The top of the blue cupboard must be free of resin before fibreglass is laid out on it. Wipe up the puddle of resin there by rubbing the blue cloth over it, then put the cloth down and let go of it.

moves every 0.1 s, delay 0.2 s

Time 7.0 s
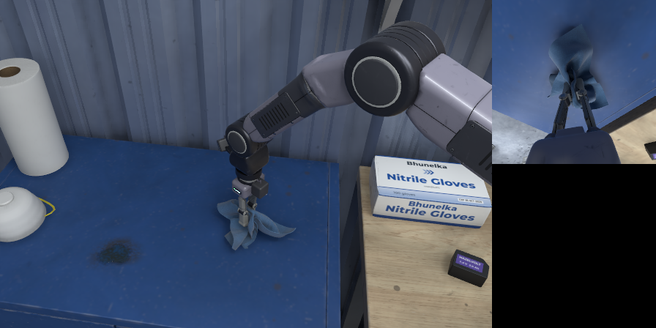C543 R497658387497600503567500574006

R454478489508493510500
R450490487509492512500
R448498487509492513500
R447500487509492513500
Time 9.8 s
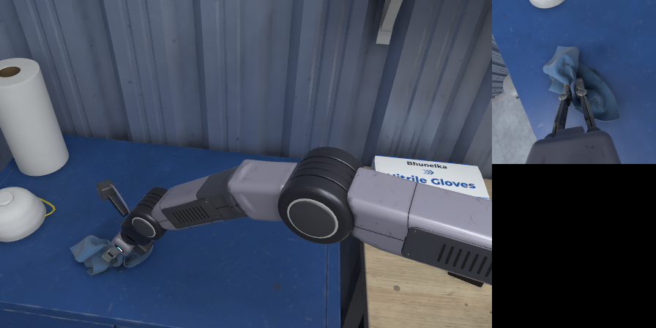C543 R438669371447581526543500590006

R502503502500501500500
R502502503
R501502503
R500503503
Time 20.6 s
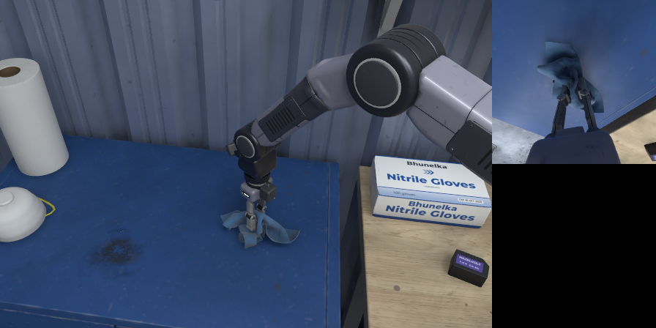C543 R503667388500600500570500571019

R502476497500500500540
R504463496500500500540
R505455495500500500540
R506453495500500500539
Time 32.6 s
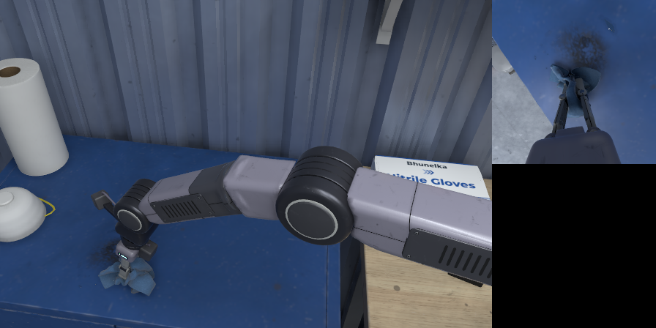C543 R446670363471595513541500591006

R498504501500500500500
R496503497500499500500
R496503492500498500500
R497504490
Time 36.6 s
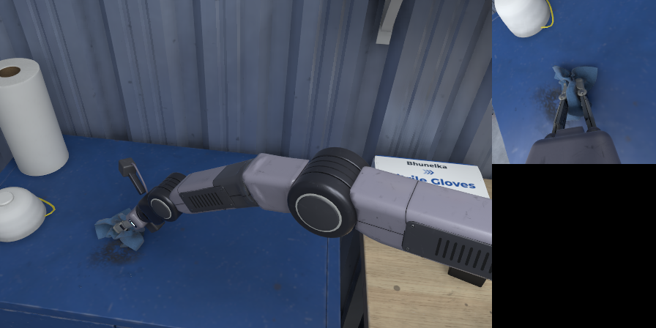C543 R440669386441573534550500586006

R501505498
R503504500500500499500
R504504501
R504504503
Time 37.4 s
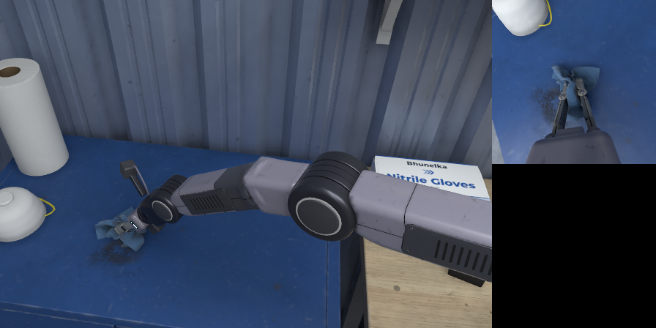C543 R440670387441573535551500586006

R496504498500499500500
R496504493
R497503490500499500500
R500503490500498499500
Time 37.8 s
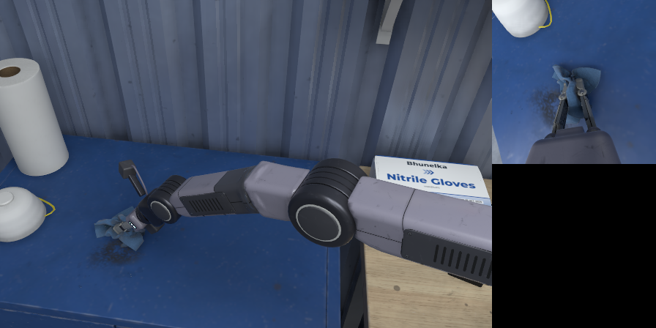C543 R439670387441573535550500586006

R503504494499499498500
R507504499498500498500
R510504504498501498500
R509504505
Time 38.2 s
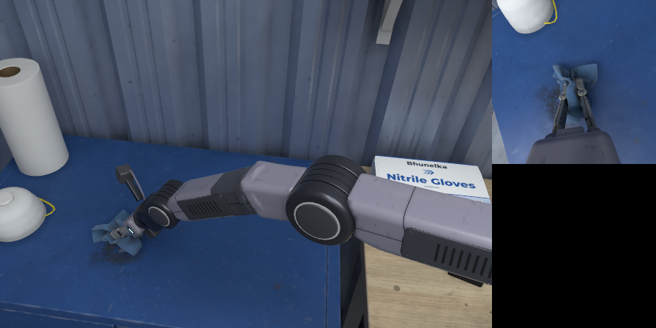C543 R439670384441573533549500587006

R505504502500501498500
hold
R502504500
hold
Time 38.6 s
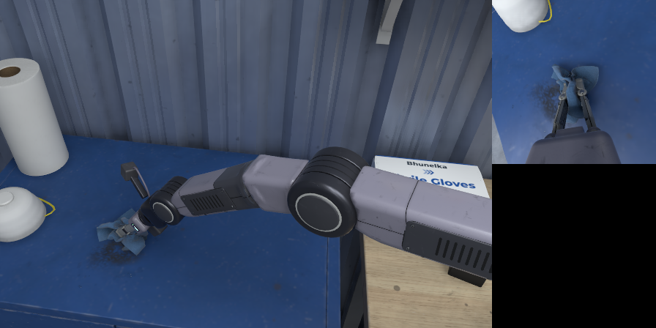C543 R441670385442574534550500586006

hold
hold
hold
R504492500
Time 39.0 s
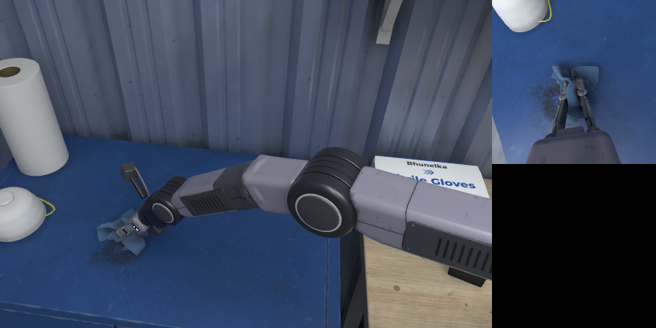C543 R441670385442574534550500586006

R507478500499500498500
R511462501498501497500
R518455501496502494500
R531459502494503491500
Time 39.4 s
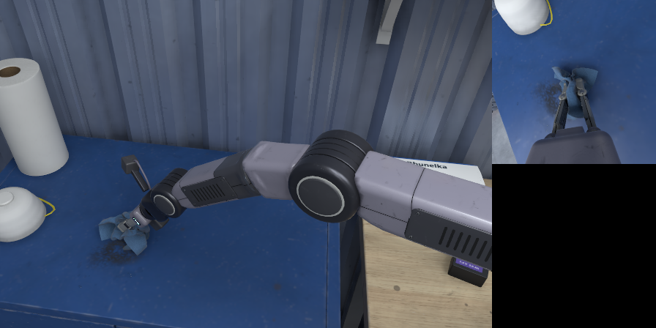C543 R443665385444576533550500586006

R543470502492504488500
R550484502490505486500
R552494502490506485500
R554500502489506484500
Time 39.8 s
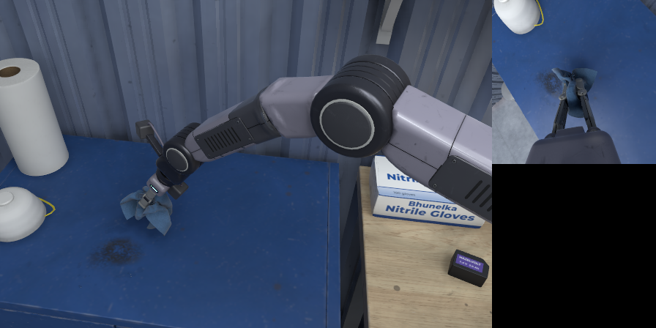C543 R460649386459587527555500583006

R554501502489506485500
R553500502489506485500
R552501502488507486500
R551509501488507486500
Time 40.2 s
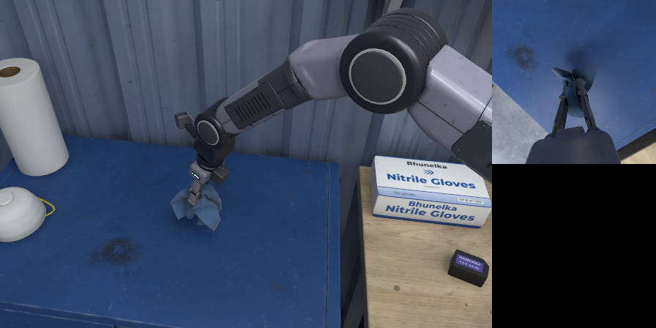C543 R479649387478596517561500579006

R548518501489507488500
R535531501492505491500
R520539501495503495500
R508536500
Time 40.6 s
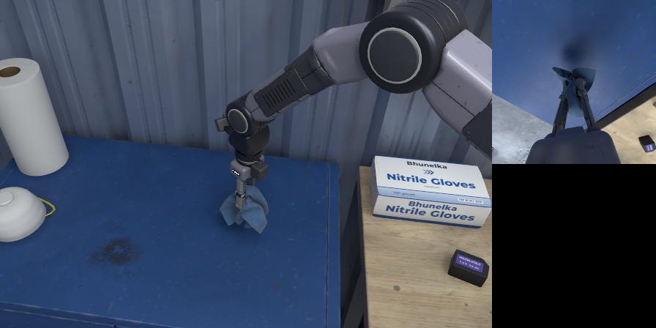C543 R500654388497600503569500573006

R503525500
R500513500
hold
hold
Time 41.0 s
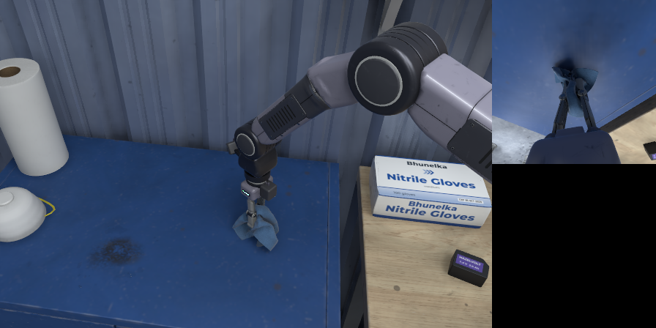C543 R503667388500600500570500572006

hold
hold
R500499500500501500522
R500498500500501500540
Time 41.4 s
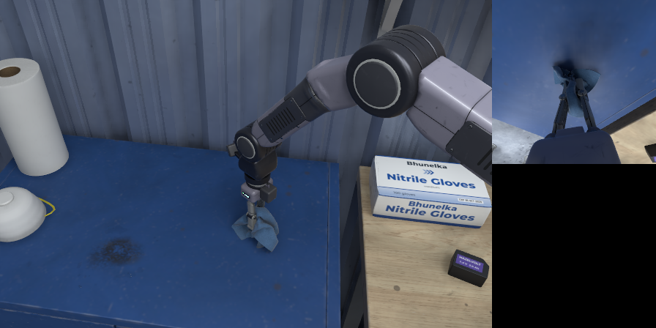C543 R503668388500600500570500572006

R500496500500500500540
R500494500500500500540
R501486499500500500540
R503476497500500500540
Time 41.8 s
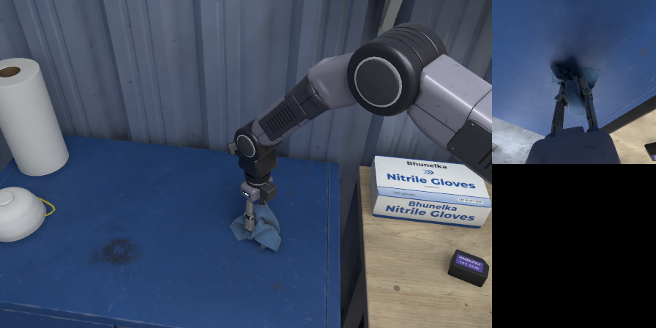C543 R503666388500600500570500571026

R504463496500500500540
R505455495500500499540
R505453494500500499540
R505457494
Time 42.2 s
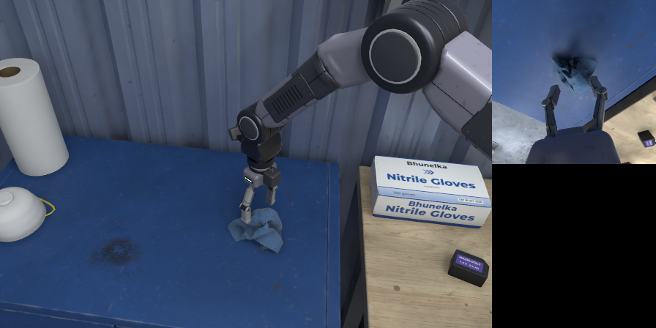C543 R504655387500600500570500571057

R504466496
R503477498
R502488499
hold
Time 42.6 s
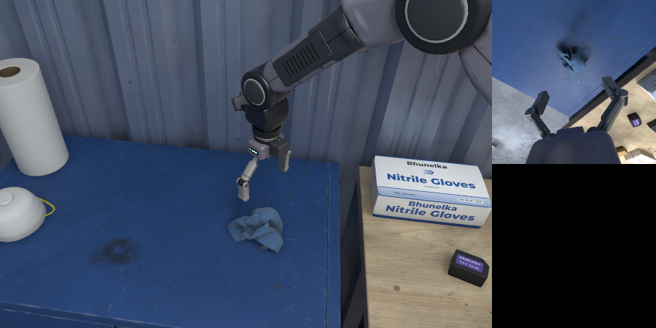C543 R506639385500600500570500571091

hold
hold
hold
hold
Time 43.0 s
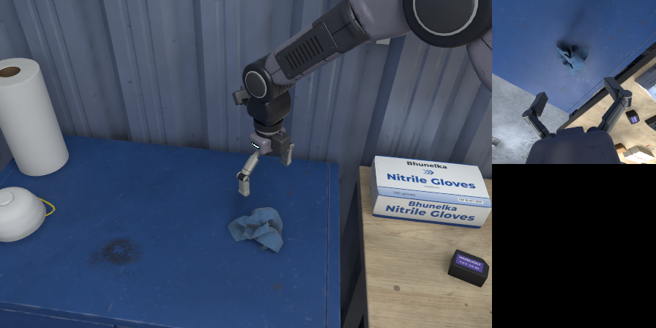C543 R507637385500600500570500571092

hold
hold
hold
hold
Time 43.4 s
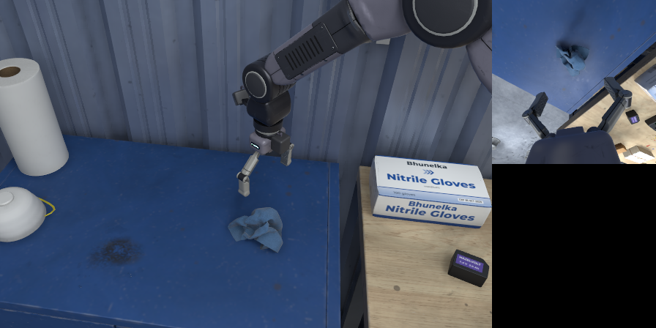C543 R507637385500600500570500571092

hold
hold
hold
hold
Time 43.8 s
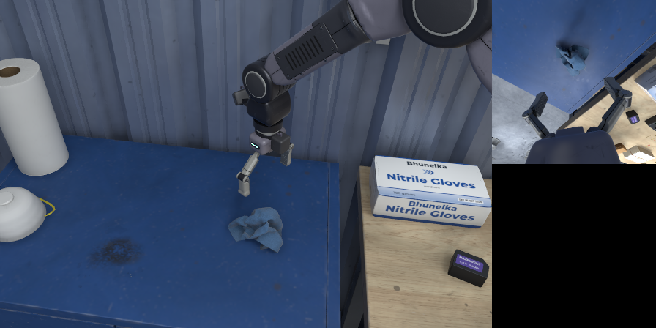C543 R507637385500600500570500571092

hold
hold
hold
hold
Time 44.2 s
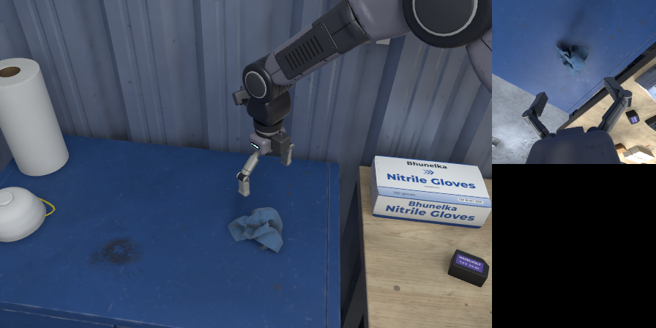C543 R507637385500600500570500571092

done
